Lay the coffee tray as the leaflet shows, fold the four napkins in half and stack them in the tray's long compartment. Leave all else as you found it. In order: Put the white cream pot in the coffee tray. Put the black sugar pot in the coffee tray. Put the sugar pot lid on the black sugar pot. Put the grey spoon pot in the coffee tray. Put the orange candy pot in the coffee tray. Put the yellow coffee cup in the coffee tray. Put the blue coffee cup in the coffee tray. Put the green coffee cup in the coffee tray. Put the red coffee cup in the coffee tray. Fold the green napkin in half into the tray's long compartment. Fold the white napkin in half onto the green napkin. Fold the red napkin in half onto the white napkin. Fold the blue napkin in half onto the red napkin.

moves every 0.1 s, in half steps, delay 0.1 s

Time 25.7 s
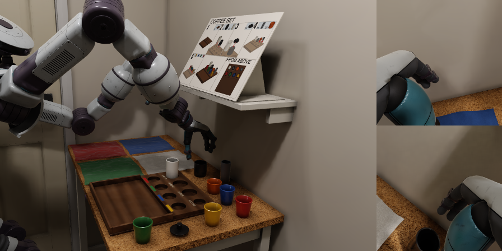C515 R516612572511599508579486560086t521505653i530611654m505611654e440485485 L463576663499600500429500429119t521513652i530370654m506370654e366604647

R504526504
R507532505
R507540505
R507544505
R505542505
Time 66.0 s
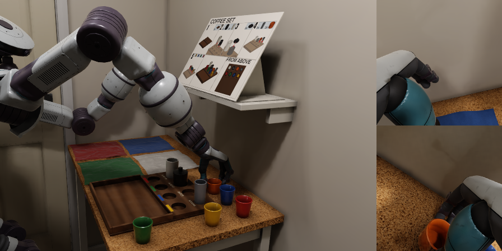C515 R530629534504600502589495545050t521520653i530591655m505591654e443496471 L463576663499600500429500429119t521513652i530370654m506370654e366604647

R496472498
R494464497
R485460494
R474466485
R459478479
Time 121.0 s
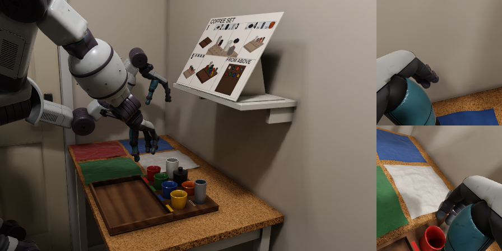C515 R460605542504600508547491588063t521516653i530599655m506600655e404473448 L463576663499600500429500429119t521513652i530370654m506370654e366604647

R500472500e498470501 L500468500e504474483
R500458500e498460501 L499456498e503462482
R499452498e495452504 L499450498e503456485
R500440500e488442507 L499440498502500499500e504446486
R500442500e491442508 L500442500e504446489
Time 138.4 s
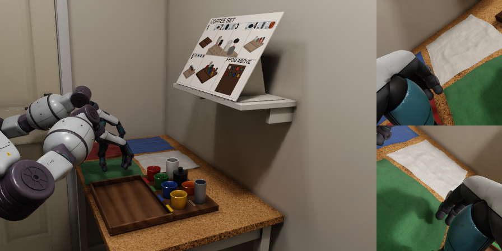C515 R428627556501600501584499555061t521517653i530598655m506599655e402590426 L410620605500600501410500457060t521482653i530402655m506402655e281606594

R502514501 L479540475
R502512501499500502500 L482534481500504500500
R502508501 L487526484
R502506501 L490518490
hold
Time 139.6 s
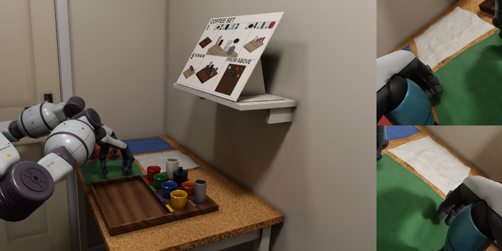C515 R429630557500600500583500555061t521517653i530598655m506599655e401592427 L405630599500600500408500460060t521482653i530402655m506402655e272610589

R503518505 L501520498
R502518504e502498501 L500518500
R502514501e501498498 L498516499
R502510501 L500510500
R500510500 L498510499
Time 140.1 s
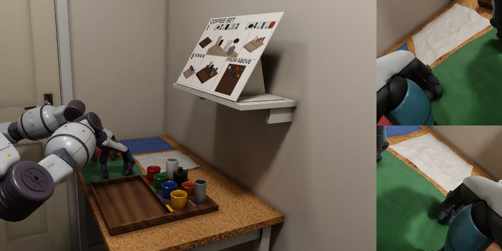C515 R429634558500600500584500555061t521517653i530598655m506599655e401592428 L405634599500600500408500460060t521482653i530402655m506402655e271610588

R500508500 L500508500
R500508500 L500508500
R500508500 L500506500
R500504500 L500504500
hold
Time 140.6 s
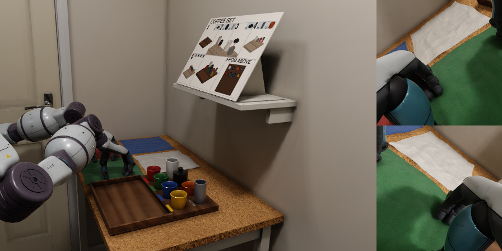C515 R429636558500600500583500555061t521517653i530598655m506599655e400592427 L405636599500600500408500460060t521482653i530402655m506402655e270611588

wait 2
R500502500m500499499
L500502500
R500504500 L500504500
Ri500500499
L500502500
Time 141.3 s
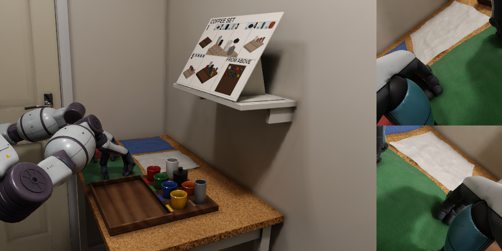C515 R429636558500600500583500555060t521517653i530598655m506598654e400593427 L405637599500600500408500460060t521482653i530402655m506402655e270611587

R500504500
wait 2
L500502500501500498500
Rt500502500i500499501m500499501 L500504500501500496500t500498500i500502500m500502500
Rt500504499i500498500m500499500 Lt500496500m500501500
Rt501511499i500493500m500497500 Lt501492500i500504500m500502500
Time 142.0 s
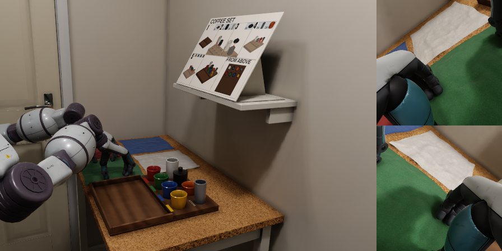C515 R429636558500600500583500555059t521518653i530598655m506597654e400593428 L405637599501600501408502460059t521482653i530402655m506403655e269611587

Rt501517498i500489499m500495499 Lt501488499i500506499m500503499
Rt500498500i500498500m500500501 Lt500499500i501500500m500501500
Rt499494501i500499500m500499500 Lt500499500i500500501m500501500
Rt499492501 Lt500498500i500501500
Rt500496501 Lt501494500i500505500m500502500
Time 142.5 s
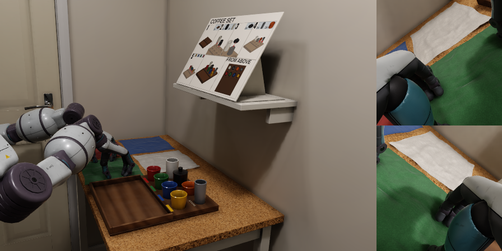C515 R429636558501600500584499555049t522525653i530594654m506594654e400593427 L405637599501600500408501460055t521480653i530405655m506405654e269611587

Rt500499500 Lt501488499i500508499m500504500
Rt500505500i500496500m500498500 Lt501480497i500511498m500506499
R500504500t500510499i500493500m500496500 Lt502479497i500510498m500506499
Rt500511498i500492499 Lt500503501i500494501m500499501
Rt500507499m500496500 Lt499512502m500497501
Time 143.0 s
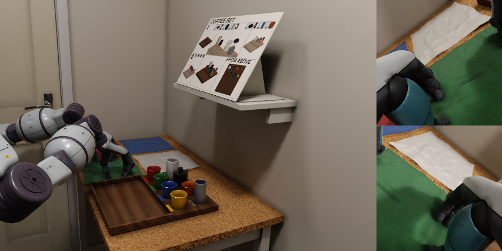C515 R429636558501600500584499555040t522531652i530592655m506591654e400593427 L405637599501600500408501460029t522464651i530418653m506411654e269611587

Rt500493501i500499500m500500501 Lt499514502i500493501m500499500
Lt499512501i500499500m500501500
Rt500494501m500499500 Lt499505501i500502500m500502500
Rt500501500 Lt500499500i500501500m499500500
Rt500506499i500497499m500497499 Lt500492499i500504499m500501499
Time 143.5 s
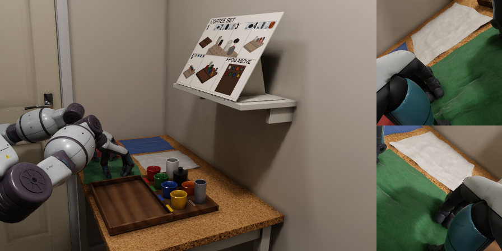C515 R429636558501600500584499555041t522528653i530590654m506589655e400593427 L405637599502600500408502460042t521473653i530410655m506410654e269611587

Rt500510499i500494499m500497499 Lt501487498i500507499m500503499
Rt501512498i500492499m500496499 Lt501486498i500507499
Rt501518496i500486498m500494499 Lt501482496i500509498m500505499
Rt501513497 Lt501487497m500505499
Rt500509498i500491498m500495499 Lt501491498i500506499m500505499
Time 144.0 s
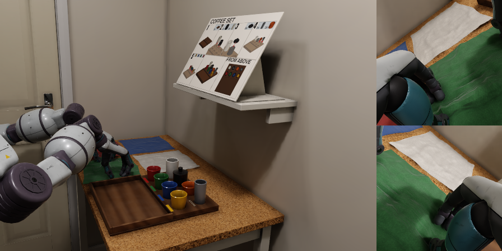C515 R429636558501600500584499555016t523545650i530581653m506583653e400593427 L405637599501600500408501460019t522456650i530420653m506414653e269611587

Rt499484504i500506502m500502501 Lt500501501i500500501m500502500
Ri500510503 Lt499505502m500501501
Ri500509503 Lt499507502i500497501
Rt499493501i500506501 Lt499513503i500495502m500500502
Rt499495501i500506501 Lt499512502i500494501m500498501
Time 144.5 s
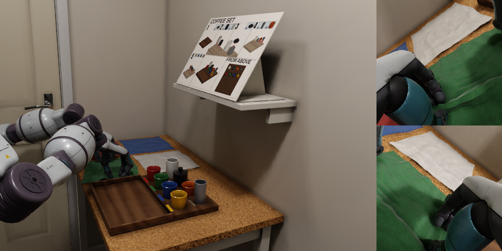C515 R429636558501600500583499555029t522534653i530582654m506584654e400593427 L405637599502600501408502460018t522457651i530421653m506417654e269611587

R500500500 Lt499511502i500496501
L500502500t500509502
Lt500509502
R502502501t500501500 Lt500509501
hold
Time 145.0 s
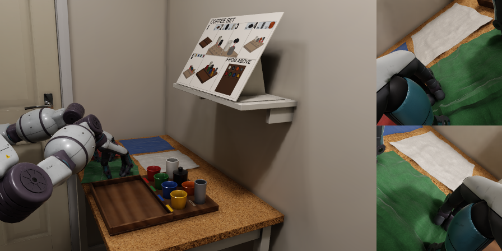C515 R429636557500600500583500555034t521531654i530586655m506584654e400593427 L405637599502600501408502460031t522467653i530416655m506415655e269611587

Ri500501500
hold
hold
R500496500t500502500i499500500 L498498499t500502501m500501500
R500490500t500502499 L498492499t500499500i500501500
R500486500i500499500 L502488501t500494499i500504499m500502499
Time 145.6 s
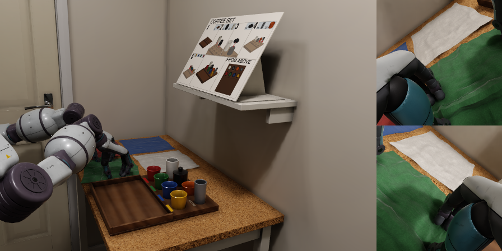C515 R429635558500600500583500555032t521532653i529586655m506584654e400593428 L405636599502600501408502460035t521471654i530416655m506416655e269611587

R498486499t500498500i501500500m500502501 L503486503t501491498i500505499m500502499
R493490497t500494501i501504500m500505501 L506488502t500498500i500499500m500498500
R489492494t500491500i500507499m500508500 L509492505t500510501i500489501m500490501
R488494493t500489500i500510500m500510500 L512494507t499517501i500483501m500485501
R489496494t500490500i500509500m500510500 L511498506t500515500i500486500m500488500
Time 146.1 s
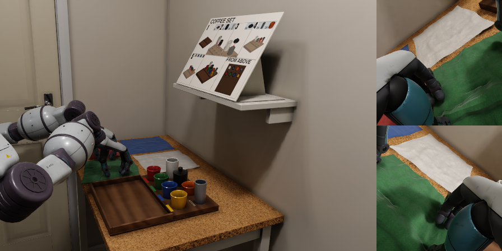C515 R427632557501600500583500555047t521524653i530592654m506592654e400592427 L407634600502600501408502460045t521474653i530409655m506408655e271610588

R493498497 L507498503
Rm500503500
Lt500501500
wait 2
R500502500500502500500 L500502500500502500500
R498502499500506500500 L501502498500506500500
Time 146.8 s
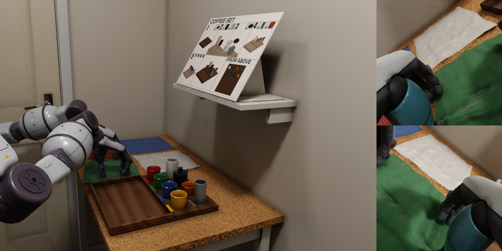C515 R427632556500600500584500555060t521518654i530598655m506598655e400592426 L408633600502600501408502460060t521482653i530402654m506402654e272610588

R497504497500510500500 L501502498500510500500
R497502497501512498500 L503502497499512502500
R498502496501512498500 L503504497499512502500
R498502496500512500500 L503504497499512502500
R498504496500512500500 L501504498500512500500
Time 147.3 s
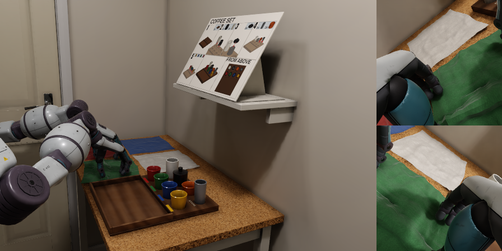C515 R426633555501600501588499547060t521518654i530598655m506598655e397595428 L409634600501600500405501469060t521482653i530402654m506402654e272609591

R497504497500512500500 L501504498500512500500
R497506497500508500500 L501506498500510500500
R498508499498506499500 L501508498
R501512498 L503510500500502500500
R500512500 L501512498
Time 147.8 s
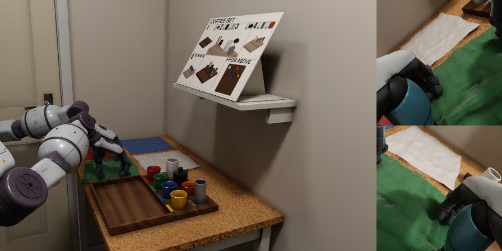C515 R426635555501600500591499540060t521518654i530598655m506598655e395597429 L409636599501600500403501476060t521482653i530402654m506402654e272608593

R500512500 L500512500
R499512502e501498496 L500512500
R500512500 L500512500
R500512500 L500514500
hold
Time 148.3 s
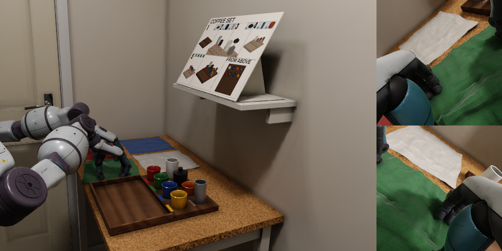C515 R426636555501600500591499540060t521518653i530598655m506598655e395596429 L409637599501600500403501476060t521483653i530402654m506402654e272608593

R500512500
Rt501499500 L500514500500500500500
hold
Lt500500501
Rt501504500i500496500m500496500 Lt500496500i500503500m500503500
Rt501508500i500493500m500493500 Lt500493500i500507500m500507500
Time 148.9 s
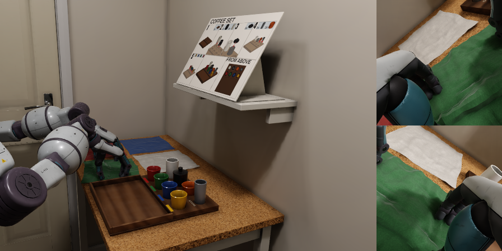C515 R425636555501600500591499540059t521518653i530598655m506599654e395596429 L409637599500600500403500476060t521482653i530402654m506401654e272608593

Rt501511500i500490500m500489500 Lt500490500i500510500m500510500
Ri500495500m500489500 Lt501495500i500502500m500501500
Rt501506500i500494500m500495500 Lt502482498i500508499m500503499
R504512501501500498500i500495500m500497500 Lt503471494i500515497m500506498
Rt501506500 Lt503468493i500518496m500509498
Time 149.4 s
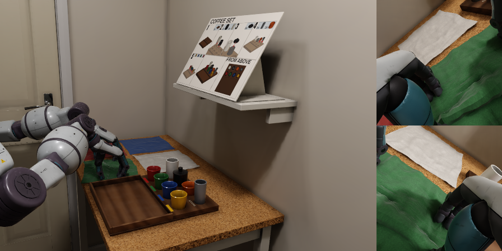C515 R425636555501600500591499541048t520521654i530591655m506588655e395596429 L408637599500600500403500476049t521478653i530411654m506407654e272608593

R504512501 Lt503471493i500514497m500509499
Rt501507500 Lt501485496i499509498m500508499
Rt501508500 Lt500496500i500504500m501506500
Rt501510499 Lt499505503i500499501m500504501
Rt501506499i500497499 Lt499507503i500498501
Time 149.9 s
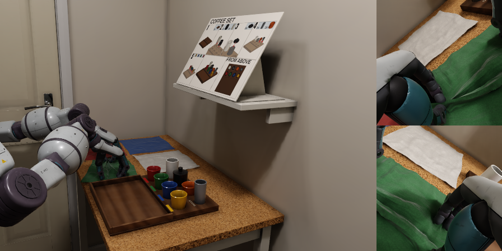C515 R425636555500600501591500541046t520520654i530587655m506586655e395596429 L409638599501600500403501476006t524448648i530428651m506417652e272608592

Rt502515497i500491498m500496499 Lt499508503i500497501m500503501
Rt502524496i500486497m500493498 Lt499507503i500497502m500502501
Rt502527495i500487497m500492498 Lt499507502i500497502m500501501
Rt502520496 Lt499507502i500497502
Rt501507499i500497500m500497500 Lm500501501
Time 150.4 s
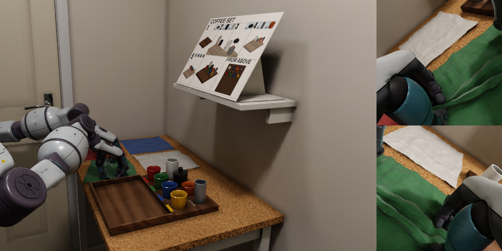C515 R425637555500600501591499541020t522537651i530575652m506580653e395596429 L409637599501600501403502476013t523455651i530426653m506418653e272608592

Rt500497501i500501501 Lt499506502
Rt499494502m500499501 Li500496501
Rt499493502i500503501m500499501
Rt499493502i500503501
Ri500502501m500500501
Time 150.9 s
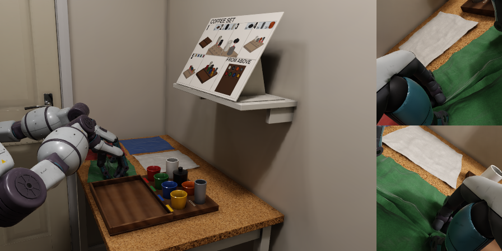C515 R426637555502600501591498541013t522542651i530574653m506577653e395596428 L409637599501600500403501476016t522457651i530424654m506419654e272608592

Rt499493502i500502501 Lt499506502
Rt499494502m500500501 Lt499505502
Rt500502500i500496500m500497500 Lt500498500i500503500m500503500
Rt501512496i500490497m500494498 Lt501488496i500510497m500507498
Rt502522492i499483494m501490496 Lt502478492i500516495m500511497
Rm501491497 Lt502477492i500514495
